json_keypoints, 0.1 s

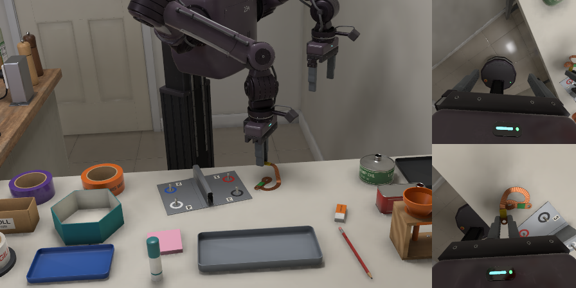R 410 -328 51, 1 0 -100, 14 -99 0, 15. L 443 -41 188, 0 0 -100, 0 -100 0, 110. Camera 1049 -1385 723, -53 72 -45, 81 58 -5
{"right": {"points": [409.1, -328.2, 171.2, 407.5, -310.6, 51.2, 412.3, -345.4, 51.2]}, "left": {"points": [442.8, -41.3, 307.9, 442.8, -106.3, 187.9, 442.8, 23.7, 187.9]}}

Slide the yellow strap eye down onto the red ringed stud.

{"right": {"points": [404.8, -331.8, 174.1, 407.1, -321.9, 54.2, 403.9, -341.6, 54.1]}, "left": {"points": [442.4, -41.1, 307.9, 442.6, -106.2, 188.0, 442.6, 23.8, 187.9]}}
